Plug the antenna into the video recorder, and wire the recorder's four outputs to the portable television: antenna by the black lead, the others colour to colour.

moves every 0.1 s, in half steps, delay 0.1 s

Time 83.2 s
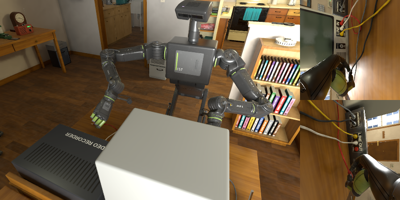C535 R435656417439578490511496401001t517534606i518558608m506544565r490541557l479541552e437604517 L566656372531576443588500548001t517466606i518443608m507457565r490460558l479460553e643637431

R503496500 L501498501t501494497m500499498l500499498
Rr500501499l500501499
Lr500499499l500499499
hold
R501496501499498499500m500501499r499502499 L500496500500502500500
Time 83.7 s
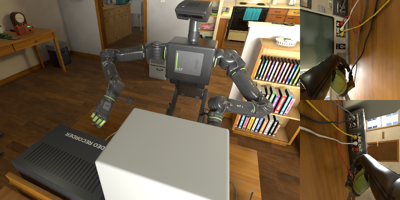C535 R435656417439578490511496401002t517534606i519557608m506544563r490542556l478542551e437604517 L566656372531576443588500548001t517466606i518443608m507456563r490458556l478458551e643637431

R503492497497490497500 L494492500500508500500m500499499r499499499
R504486493496482496500 L487484499500514500500
R507480490492474494500 L480478497501522501500
R509478489489470491500 L475474494503526500500
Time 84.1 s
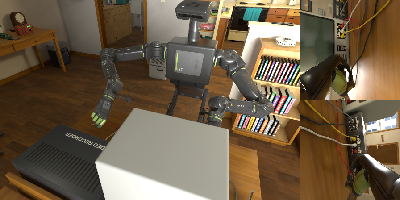C535 R436654415442580482520493402002t517534606i519557608m506545562r490543556l478542551e436603521 L564654371526577441591500541002t517466606i518443608m507455563r490457556l478458551e643635430

R511480486489468489500t501505498i501495497 L472476494503526500500
R511482483489466489500t501506497i501494496 L469480494501528501500
R510484482490466490500t501508497i501492496 L469484494501528501500
R510484482489468491500t501509496i502491495 L469486494501526501500t501493497i501506498
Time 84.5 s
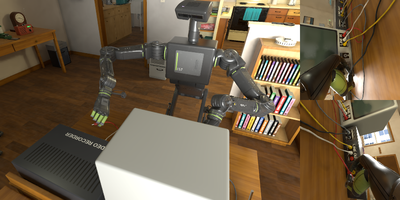C535 R439651411456582463543483411002t518534606i518557607m506545562r490543556l478542551e435601524 L557649369514578439598499521002t517466606i518443608m507455562r490457556l478458551e641632428

R510488482489472491500t501510495 L472490494501524501500t501492496i501507497
R510492482490474493500t501511495i502490494 L472494494501524501500t501493496i501506497r500499500
R511494480492474494500t501509496i501492495e503526486 L472496494501524499500
R514498480492472491500t501505498i501495497e506554486 L470498493501524499500t501494497i501505498
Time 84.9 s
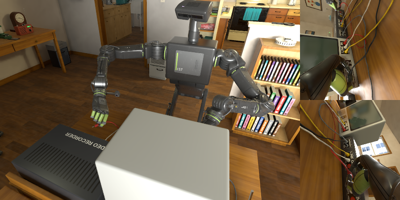C535 R441649406470580449559473424002t518535606i519557608m506545562r490543556l478542551e436602522 L549648368502579438600499502002t517466606i518443608m507455562r490457556l478458551e637630425

R514502480492468491500t501504498 L469500494501524501500t501493497
R510502479489466491500t501506497 L467498493501526501500t501494497
R511506477489466491500i501493496 L467506493503528500500
R510508479489468491500t501508496i501492496 L468506490501528501500
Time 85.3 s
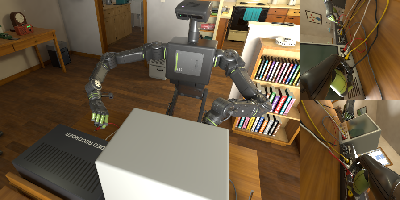C535 R444650401490578438573464442002t518534606i519557608m506545562r490543556l478542551e438615516 L541648366490579440598499482002t517466606i519443608m507455562r490457556l478458551e632628423

R507512482489468491500t501509495i501491495 L473512490501526501500t501493497i501506497
R504514484489470491500t501510495i501490494 L479514490501522501500t501492496i501507496
R501514487492478494500t501511495 L487516490500516500500i501506497
R500518492496488499500t501508496i502493496 L493520490500508500500t501494497i501505497
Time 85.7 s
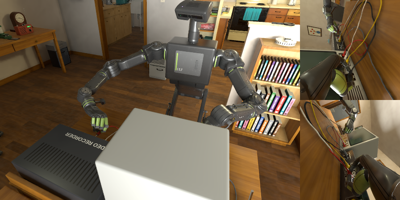C535 R445653396510572432581454463002t518534606i518557608m506545562r490543556l478542551e444622505 L535652364479580444594500465002t517466607i518443608m507455562r490457556l478458551e625628422

R500514494t501505498i501496498 L499516493
R501506496500500500500 L499508496
R503498497
L501498499
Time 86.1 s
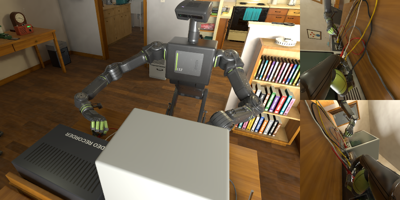C535 R445655395513571431582453466002t518534607i519557608m506545562r490543556l478542551e446623502 L534655362478580445593500463002t517466607i518443608m507455562r490457556l478458551e624629422

hold
R503498500
L501498501
hold
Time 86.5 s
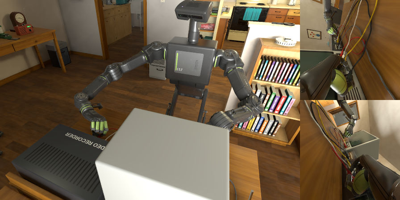C535 R445655394513572431582453466002t518534607i519557608m506545562r490543556l478542551e446623502 L534655362478580445593500463002t517466607i518443608m507455562r490457556l478458551e623629422

hold
R503496500 L500498500
R503496497 L499498499496500501500
R504498493 L496500499493500501500
R503498492 L497502497493498501500
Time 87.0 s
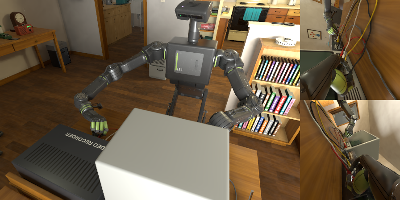C535 R445655394513572431582453466002t518534607i519557608m506545562r490543556l478542551e447623500 L533655361477579443593500463002t517466607i518443608m507455562r490457556l478458551e623630422

R501498493 L497500497
R503496494 L497500497499500501500
R503496494 L497500497
R503498494 L497498497
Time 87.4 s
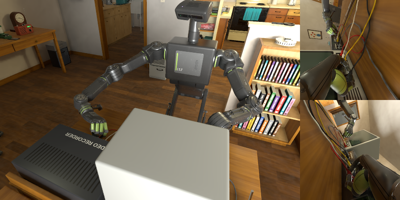C535 R446656392513572431582453466002t518534607i519557608m506545562r490543556l478542551e448622498 L532656360477577441593499463002t517466607i518443608m507455562r490457556l478458551e622630423

R501498496 L497498497
R501498496 L499498496
R501496496
L501496499
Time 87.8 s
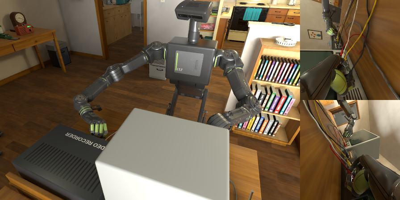C535 R446656390513572431582453466002t519534607i519557608m506545562r490543556l478542551e449622496 L531656359477577441593500463002t518466606i518443608m507455562r490457556l478458551e621630422

Ri501495497
Rt499505497
hold
Ri500496498
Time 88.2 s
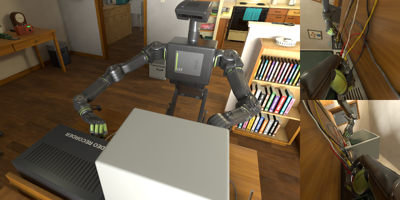C535 R445656390513572431582453466002t519534606i519557608m506545562r490543556l478542551e449622496 L531656359477577441593500463002t518466606i518443608m507455562r490457556l478458551e621630422

hold
Rt500508496i501493496m500499501 L501498499499500501500t501491495i501507496m500500501
R500496497496502501500t500512494i502490494 L501498496494500503500t501489494i502509495
R499496496494502503500t500511494 L501498496494500503500t501488494i502510495
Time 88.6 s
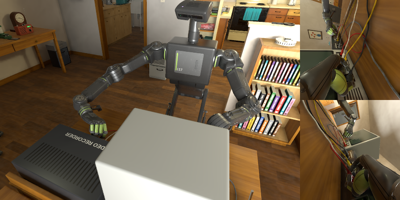C535 R445656390512571431582453466002t519534606i518557607m506545563r490543556l478542551e449622496 L531656359477577440593500463002t518466606i518443608m507455563r490457556l478458551e621630422

R497496497494502503500t500512494m500501499 L501496496494500503500t501486492i502512493
R499498496494504503500t500514492i502488493 L500496494493500501500t501484491i502514492m500500499
R499498496494504503500t501516491i503486492 L499498496492500503500t501482490i501515490
R500496494493502501500t500514493i500488493 L497498497493500504500t502480488i498516489
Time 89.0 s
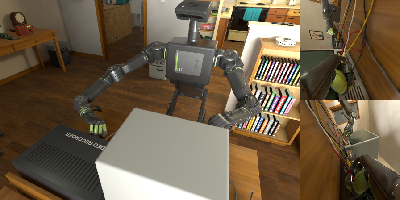C535 R444656389509569428582453466002t519534606i523556607m506546562r490543556l478542551e449623497 L531655358476573436593499464001t518465606i523444608m507455563r490457556l478458551e622631423

R501494493492502503500t501516491i498487491 L497498494494500503500t503479487i502519487
R500496492493504504500t501518489i501485489 L500496492494500503500t503478486
R499498490494504503500t502520488i502483488 L499498490494500503500i504519487
R497498489t502521487i503482487 L500498489
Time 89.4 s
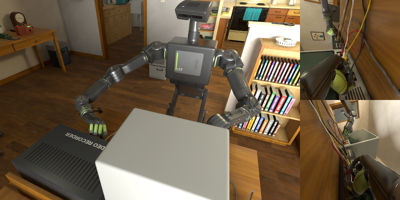C535 R444655389506565424582453467002t518534606i520557607m506546562r490543556l478542551e449625498 L530655358474570434593500463002t520466607i518443608m507455562r490457556l478458551e622632423

R497496489499502501500 L499498487
R497498489t501521486
R497498489 L499498487
hold
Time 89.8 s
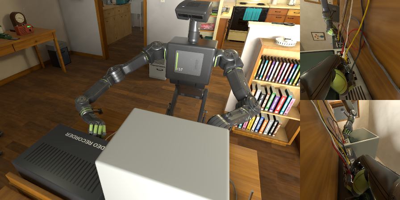C535 R444655387506564424582453466002t519534607i519556607m506546562r490543556l478542551e450625497 L530655357474569433593500463001t520466607i518443608m507455562r490457556l478458551e622632423

hold
R499498490
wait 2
R500498494 L500498494
R503498500 L501498499
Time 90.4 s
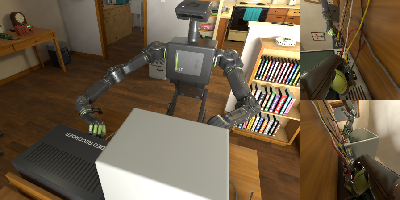C535 R444655387505564424582453466002t520534607i519556607m506546562r490543556l478542551e449625497 L530655357474569433593500463002t520466607i518443608m507455562r490457556l478458551e622632423

R506498506 L504498501
R506498509 L506498506
R507498507t500520487i503484490 Lt500478485
R507498507t501520486i504483488 Lt500480487i504517488
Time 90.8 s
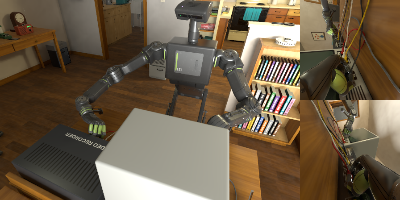C535 R444655388505564424582453466002t519534607i519557608m506546562r490543556l478542551e448625499 L530655357474569433593500464001t520465607i518443608m507455562r490457556l478458551e623632423

Rt501521485i504482487 L504498504t499484490i503514491m500500499r500500499l500500499
Rt502523485i504480486 Lt498489493i502510494
Rt501518490i503484490 Lt499490494i502509495
R506498503t500506497i501494497 Lt500497498i500503498m500500501l500500501
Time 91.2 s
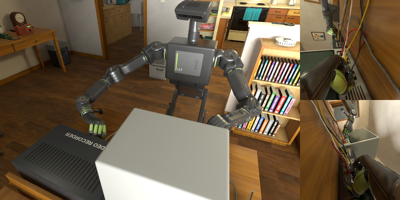C535 R444655388505564423582453466001t518535607i519557609m506546562r490543556l478542551e448625500 L530655357474569433593500464001t518465607i518443609m507455562r490457555l478458550e623632424

R506496503t500499499i500500499 Lt502501500i500499499r500500501
R504492510t501497500i500503499 L504492507t502504501i500497500
R501484518t501495500i500505500 L507484516t501506502i499495500
R498470538503506503500i499505500 L517468531500494500500t500504500i499495500
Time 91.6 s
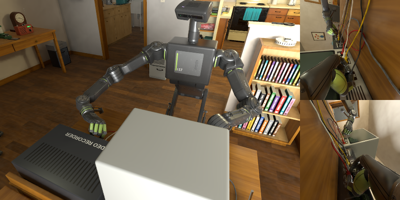C535 R444654390505564424582453466006t518532607i519559608m506546562r490543556l478542551e447625502 L531654358474569433593500463006t519469608i518440609m507455563r490457556l477458551e624632424

R497458554507512504500t500496500i499507500m500499505r500498504l501498503 L527458541503488500500t499503499i499494499m500501505r500502504l501502503
R497460559513518507500t499493501i498509499m500499506r500499503l500499503 L532460544506482500500t498506498i499492499m500502507r500501504l502503504
R496468555517524509500t499496500i499506500m500500506r500498506l500498505 L537466540508476500500t498504499i499495499m500502508r500502507l501501504
R496472552517526509500t498487502i498514502m500500506r500499504 L539472534510472501500t498514503i498486503m499500506l500500502
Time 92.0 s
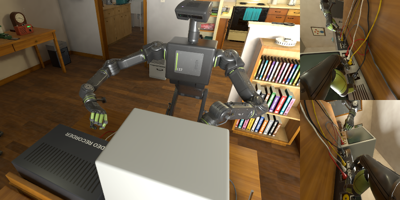C535 R442646402491571430578461451017t517524607i517569608m506545568r490542560l478540554e438618519 L538646367483572433597501476015t517475606i517432607m507457570r490459561l479461555e633631425

R496472552517526509500t498485510i498520515m500499505r500500504 L542474531510470501500t498515512i498480516m499499504r500501505l500500502e530490504
R494474554518526510500t499483516i499516516m500499504r500500502l501500502 L544476533508470500500t499518516i499484516r500500502
R494474554520526509500t502488513i500507510r500500502 L545476534508472500500t500512513i500493510m500500501r500500502l500500502
R496476555518526507500t500493506i500503503r500500502l501500502 L545476534510472501500t500506506i500497503m500500501
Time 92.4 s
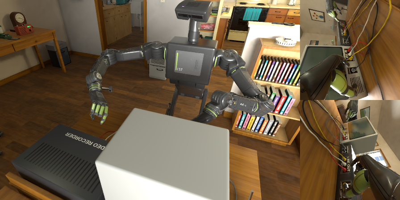C535 R439641414473578444569475432046t516505623i515588624m506544574r490541564l478539558e435606531 L548641374497576435600502499046t516495623i515412624m506456573r490460565l478460557e639630426

R494476554518526507500r500500502 L547476533510470501500l500500502
R493476552520526509500t500499501i500502501l500500501 L544476533510470499500t500501500
R493476552518526510500r500499501l500500501 L544478533510472499500l501500501
R494478548517524509500t499500500 L540478528508476500500t499501500
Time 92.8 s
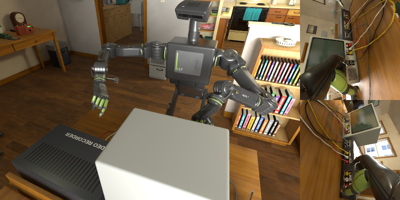C535 R437637426458582462555490417050t517503625i515591625m506544574r490541566l478539559e435600539 L558636382511581442598502521049t516497624i515410625m506456574r490460566l478461559e643628427

R496480541514520506500 L535482524506478500500
R497484528510516504500 L527486518504484499500
R499490518507510504500 L516490513504490499500
R499492510 L508494506
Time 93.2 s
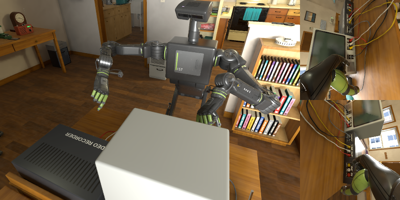C535 R435634433451583474545499411049t515503624i515591626m506544574r490540566l479539560e435599541 L564633386518583447594501533049t515497624i515410625m506456574r490460566l479460559e645627427

R501496504501502501500
hold
hold
R501498501
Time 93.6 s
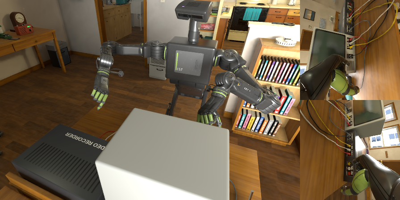C535 R435634434450583475544500410049t515503624i515591626m506544574r490540566l479539560e435599541 L564633386519583447594500534049t515497624i515410625m506456574r490460566l479460559e645626427

hold
R504494510
R511490525
R517486545
R522482562
